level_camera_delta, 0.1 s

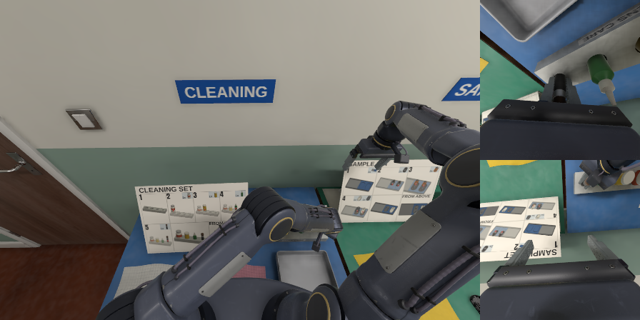R 445 482 440, 0 100 8, -100 0 -3, 110. L 336 756 332, 22 93 30, -80 0 59, 21. Base. Camera 805, 0 71 70, 100 0 0

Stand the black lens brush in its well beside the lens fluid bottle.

R500500487500500500460 L499500500500500500517 B500500500
